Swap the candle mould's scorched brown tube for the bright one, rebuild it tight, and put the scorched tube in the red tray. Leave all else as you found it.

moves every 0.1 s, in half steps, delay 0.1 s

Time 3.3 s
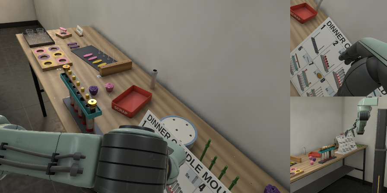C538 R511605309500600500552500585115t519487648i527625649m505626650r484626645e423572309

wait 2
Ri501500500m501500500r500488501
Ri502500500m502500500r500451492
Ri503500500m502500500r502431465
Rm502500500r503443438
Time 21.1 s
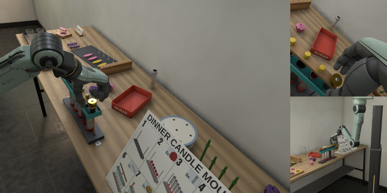C538 R464618390501600500571499570047t521523649i530589651m508588649r487548580e368597353

Rt499501500
hold
R509500501
R535498505500502500500
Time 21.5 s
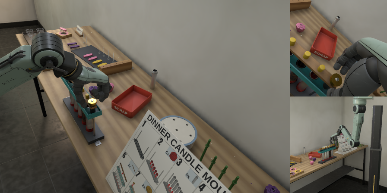C538 R464619390501600500571500570045t520524648i530589651m508588649r487548580e368597353

R552498510
R549498520500502500500
R534498533
R510498543502504499500t502507500
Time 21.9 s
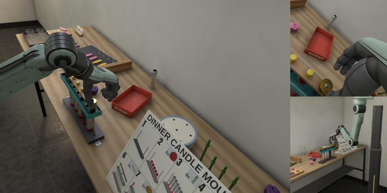C538 R473618392500600500572500569051t517519649i530589651m508588649r487548580e377595355

R487500542t505507500
R466500532500504500500t508505500
R454500515t511501501
R454502490500504500500t507496501
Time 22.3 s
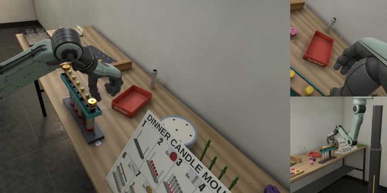C538 R472618400500600500574500568039t517530648i530589651m508588649r487548580e377595357

R467502471t504494501
R489500460502502499500t500494500
R510500459500502500500t497495500
R530500471500504500500t495497500
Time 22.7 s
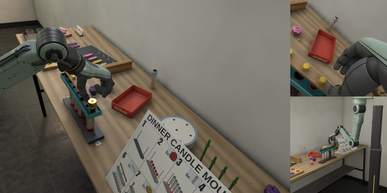C538 R465618395501600500575499566044t525526649i530589651m508588649r487548580e370597354

R542498488t493499500
R543498509500502500500t493504500
R534500527500502500500t495508499
R516500541t499511499
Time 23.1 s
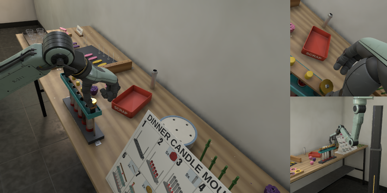C538 R472618392500600500576500564054t518515649i530589651m508588649r487548580e375596355

R494498544499502498500t504511499
R470498537499504498500t508509500
R456500519500504500500t510503501
R456500494t508497502
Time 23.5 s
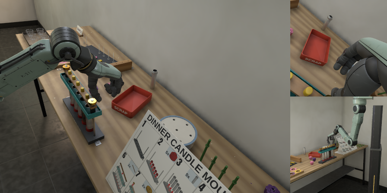C538 R473618399501600500577500563038t514531647i530589651m508588649r487548580e376595357

R468502473500504500500t505494502
R487502460t501491501
R507502458501502502500t498491501
R529500467501502502500t495494500
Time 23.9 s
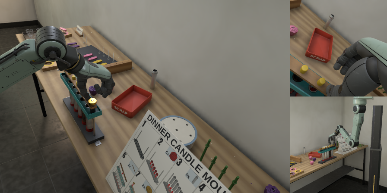C538 R466618395501600500579499562042t526528649i530589651m508588649r487548580e369597355

R541500484500502500500t494498500
R543500509499502498500t495503499
R534500527500502500500t498505499
R516498541500504500500t502506500
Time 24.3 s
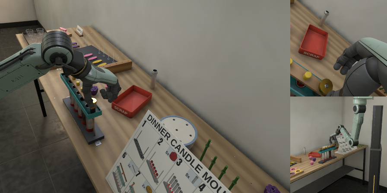C538 R473618391500600500580500560051t517519649i530589651m508588649r487548580e374596355

R494498544t505505500
R471498535t507503501
R457500516500504500500t507498501
R456500494t504495501
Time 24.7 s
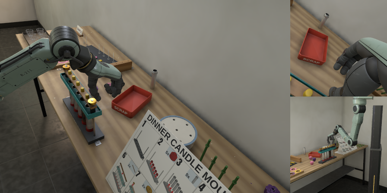C538 R473618399500600500581500559040t519530648i530589651m508588649r487548580e375596357

R466502473500502500500t501493501
R487502462500502500500
R498500463500502500500t498497500
R491502472t497499500
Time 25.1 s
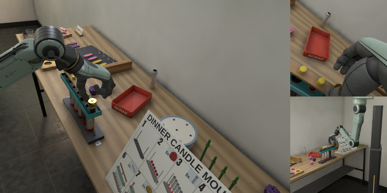C538 R466618395501600500582499557046t523523649i530589651m508588649r487548580e368597355

R484502484t497500500
R489500493t498501500
hold
hold
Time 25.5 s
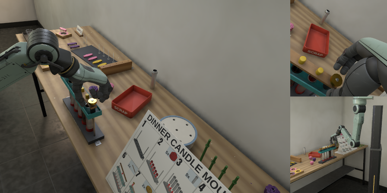C538 R464618390501600500582499557047t520522649i530589651m508588649r487548580e365598353

hold
hold
Rt500502499i500497499
Rt500506499i500493499m500496500
